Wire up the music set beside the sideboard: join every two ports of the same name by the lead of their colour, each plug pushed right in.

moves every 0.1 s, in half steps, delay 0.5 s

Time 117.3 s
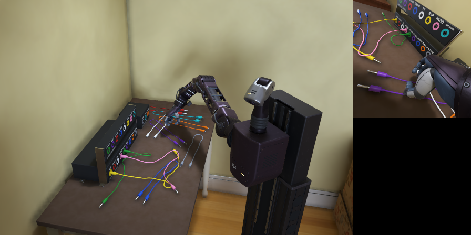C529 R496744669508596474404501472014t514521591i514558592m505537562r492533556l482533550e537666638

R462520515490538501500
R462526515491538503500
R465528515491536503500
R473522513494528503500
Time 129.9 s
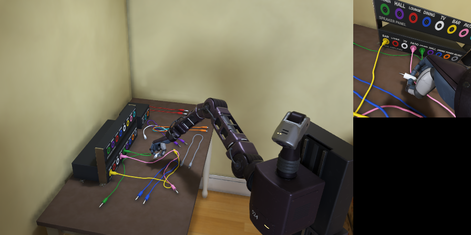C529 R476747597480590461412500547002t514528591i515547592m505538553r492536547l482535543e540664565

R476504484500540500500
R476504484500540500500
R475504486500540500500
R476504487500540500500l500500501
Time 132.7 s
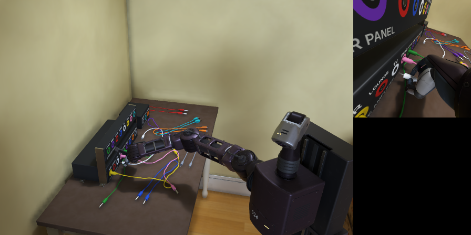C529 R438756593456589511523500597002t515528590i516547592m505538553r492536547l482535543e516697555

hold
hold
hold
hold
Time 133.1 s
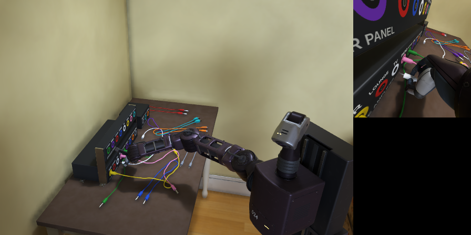C529 R438756593456589511523500597002t515528590i516547592m505538553r492536547l482535543e517697555

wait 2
R499498499499502496500
R494496500499506493500
R490496501497508491500
R489498500497508491500
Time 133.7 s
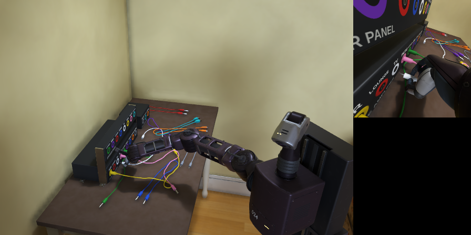C529 R438756593456589511523500597002t515528590i516547592m505538553r492536547l482535543e516697555

R489498500
R487500499
R490502499504502510500
R494502497507502521500
R500502497508500528500t501506497i500494497
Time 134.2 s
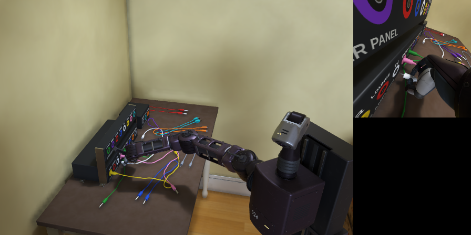C529 R437755594459591511526500597002t515528590i516547592m505538553r492536547l482535543e514698552

R499502496507500527500t502508497i501492496
R500502494506500517500t502510496i502491495
Rt501511495i502489494
Rt502512494i502488493
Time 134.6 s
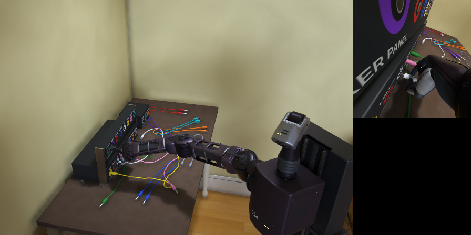C529 R435755595460591511528500596002t515528590i516547592m505538553r492536547l482535543e510700549

hold
Rt502510496i501490494
Rt502508496i502491495
hold
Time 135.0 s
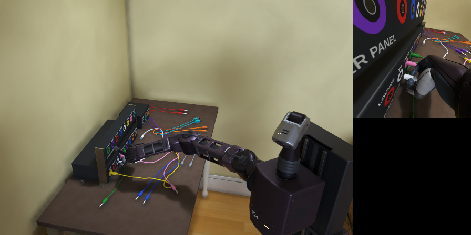C529 R434755595446582516528500596001t514528590i516547592m505538553r492536547l482535543e515699553

hold
Rt502505498i500493496
Rt502503499i500495498m500500501r500499501l500500501
Rm500500502r500499502l500499502
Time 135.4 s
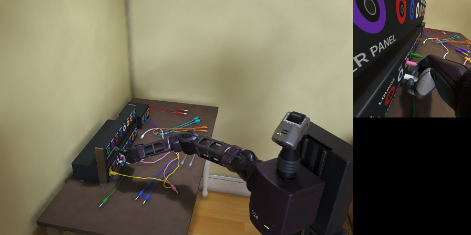C529 R434755595445582516528500596001t514529590i517548593m505538553r492536547l482535543e515699554

Ri500495497m500499502r500499502
Rm500499502r500499502
Rl500500501
R500502494500502500500t501508497i501493496m500500501r500500501
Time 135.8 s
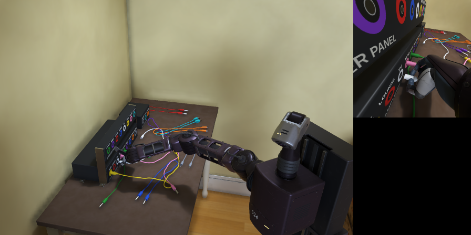C529 R434755595445582516528500596001t513529590i516548593m505538553r492536547l482535543e515699553

R499500493500504500500t502512494i502489493
R497500491500506500500t502515492i503486491m500501499r500501499l500500499
R493500493500506500500m500501498r500501498
R489500494500506500500t503517491i503484489l500501498
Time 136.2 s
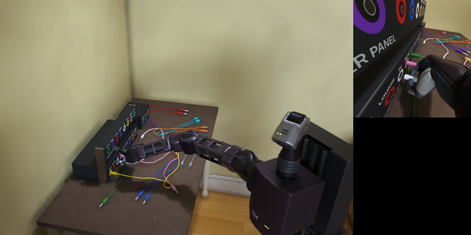C529 R434755595445582516528500596001t514528591i516547593m505537555r492535549l482534544e515699554

R487502496500506500500t504519489i504481486m500500498r499501498
R487502496500508500500t505521486i505479483
R487504496t505524484i506477480
R486502497500506500500t506526482i506475478
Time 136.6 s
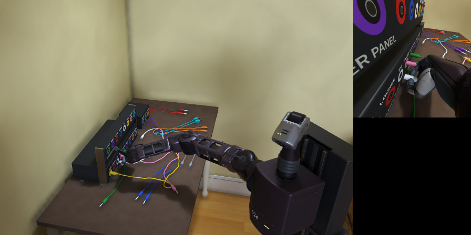C529 R434754595446582517531500595001t514528591i516547593m505537556r492535550l482534545e514699553

R484502496500506500500t506526480i507474476
R484502496500508500500
R484502496501506499500t508526481
R486502494500508500500
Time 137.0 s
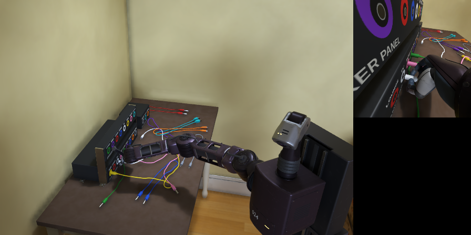C529 R433754595446582520535500594001t513529590i515548593m505538553r491536547l481535543e511701550

R487502493500512500500
R493500493500508500500
R493498496500498497500
R494498497499490496500
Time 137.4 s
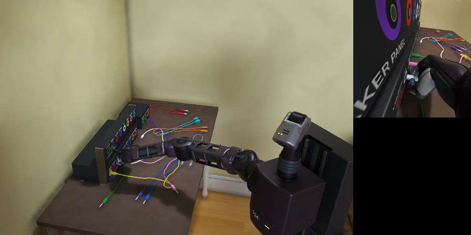C529 R431754595447582522539500592000t510531589i515549594m505538553r491536547l481535543e508703546

R496500499499486496500
R497502497499490499500
R500502494500496500500
hold
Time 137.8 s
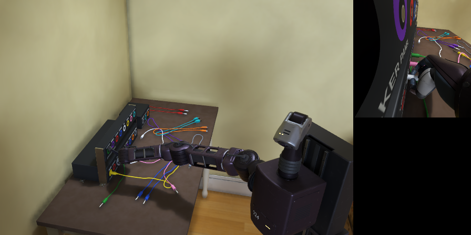C529 R430754595448581526544500590000t510531589i515549594m505538553r491537547l481535543e504704540

hold
R499500493
hold
hold
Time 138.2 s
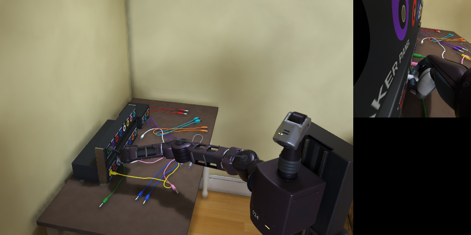C529 R430754595447582522538500593000t510532589i515549594m505538553r491536547l481535543e507703544

hold
hold
hold
hold
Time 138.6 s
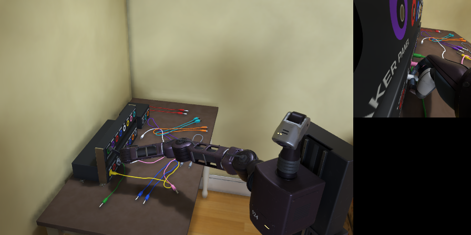C529 R430754595447582522538500593000t510532589i515550594m505538553r491536547l481535543e507703545

hold
hold
hold
hold
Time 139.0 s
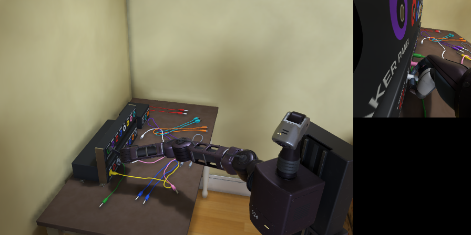C529 R430754595447582522538500593000t510532589i515550594m505538553r491536547l481535543e508703545

hold
hold
hold
hold
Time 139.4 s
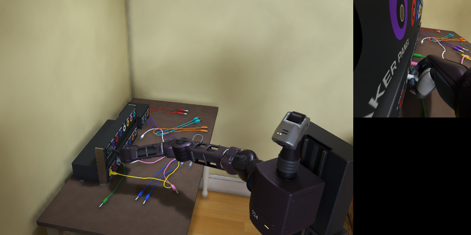C529 R430754595447582522538500593000t510532589i515550594m505538553r491536547l481535543e508703545

hold
hold
hold
hold
hold
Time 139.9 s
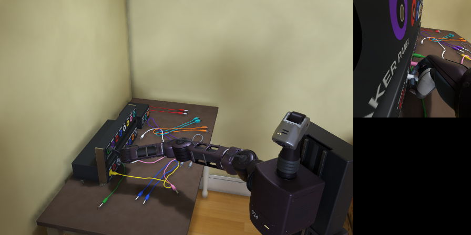C529 R430754595447582522538500593000t510532589i515550594m505538553r491536547l481535543e508703545

hold
hold
hold
hold
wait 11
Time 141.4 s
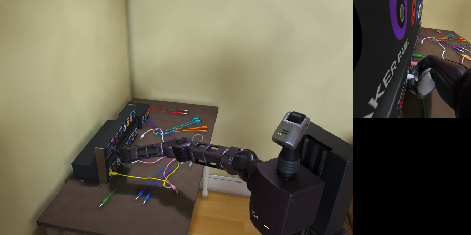C529 R430754595447582522538500593000t510532589i515550594m505538553r491536547l481535543e508703545

hold
hold
hold
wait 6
R503500494t508524482i507472475
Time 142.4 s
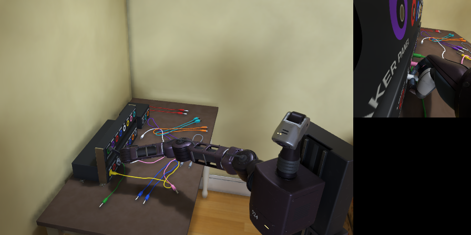C529 R430754595447582522538500593000t510532589i515550594m505538553r491536547l481535543e508703545

R507500493t507518488i506477482m500500501r500499501l500499501
Rt505505498i502492493m500500505r501498505l501498504
R506500494t503492501i499506497m500498507r500499505l501499504
Rt503489502i499509498m500499507r500499503l501499503
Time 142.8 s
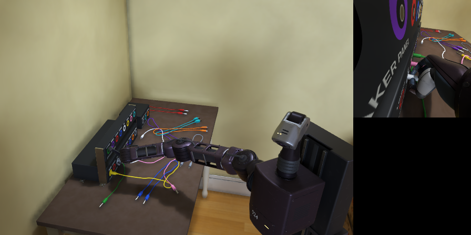C529 R430754595447582522538500593000t510532589i515550594m505538553r491536547l481535543e508703545

R504498493t502488502i499510499m500500505r500500502l500500502
R509482494t500494500i499505500l500500502
R521462493t500499499i500501500r500500502
R547450488499492496500
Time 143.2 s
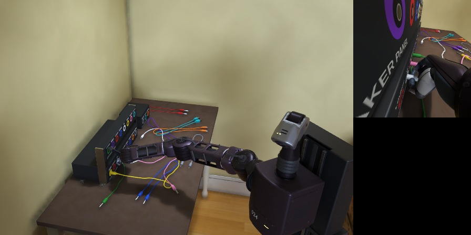C529 R430754595447582522538500593000t512531590i515549594m505537555r491535549l481534544e509702547

R572452482497482491500r500500502l500500501
R591460475496470487500
R599470469496464484500
R588484464496462484500r500499501e593428546
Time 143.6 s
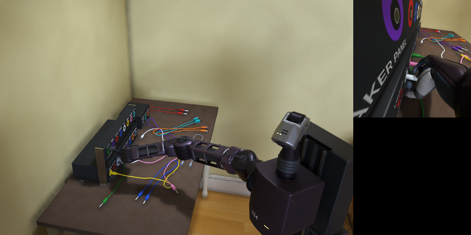C529 R431753594447582522538500593015t515520592i514559591m505537562r492535553l482533548e510701548

R568492461496460487500e580440530
R544502459497458491500
R530506459497458494500
R519508456499458496500
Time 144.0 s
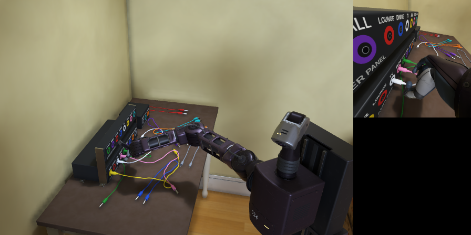C529 R443744592448584516528499596014t514520591i514558591m505537562r492535555l482533549e524690561

R516504456500458497500
R513502456500458497500
R513498456499458499500
R513498456499458499500
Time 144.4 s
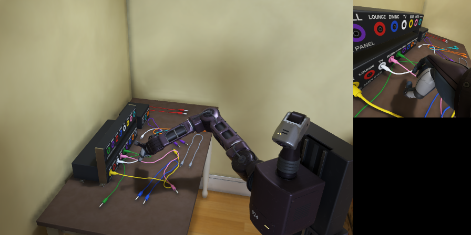C529 R457741585453588501502500600014t515521591i514558591m505537562r492534556l482533549e539678567

R512498458500460500500
R512500458501460499500
R510502456501458499500
R512506458501458499500
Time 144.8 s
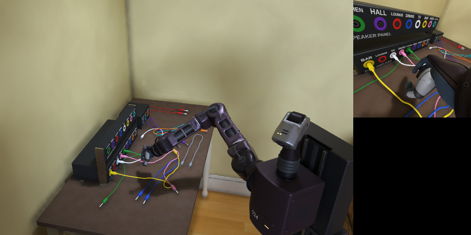C529 R461742577456589488474500597014t515521591i514558591m505537562r492534556l482533549e545673569

R513510456500458500500
R513512456499460499500
R512514458500460497500
R512518458501458499500
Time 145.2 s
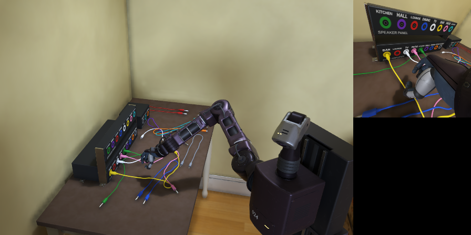C529 R464741569461589477449500586014t515521591i514558591m505537562r492534556l482533549e550669569

R510522456500458500500
R513524456500458500500
R512524458501462499500
R509518466501470499500
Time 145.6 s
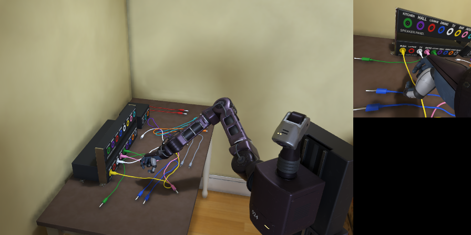C529 R467743561469589467427500568014t515521591i514558591m505537562r492534556l482533549e552667569

R506514475500478500500
R503508486500488500500
hold
hold
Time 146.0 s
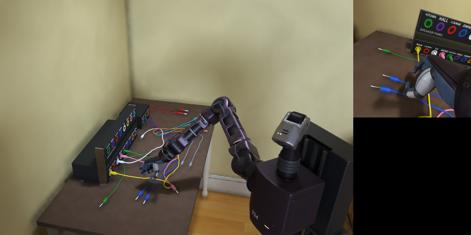C529 R469746553480590460411500545014t515521591i514558591m505537562r492534556l482533549e550666568

hold
hold
hold
hold
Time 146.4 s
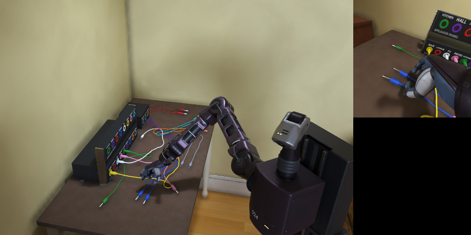C529 R471749548487590458405500530014t515521591i514558591m505537562r492534556l482533549e548665567

R494500497
hold
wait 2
R499502496
hold
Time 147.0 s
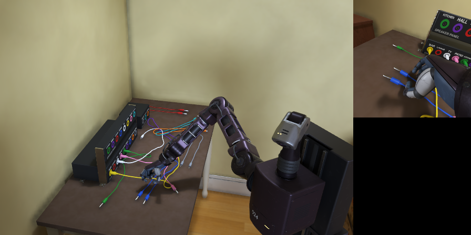C529 R471749548487590458405500530014t515521591i514558591m505537562r492534556l482533549e547665567

hold
hold
hold
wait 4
R496512482
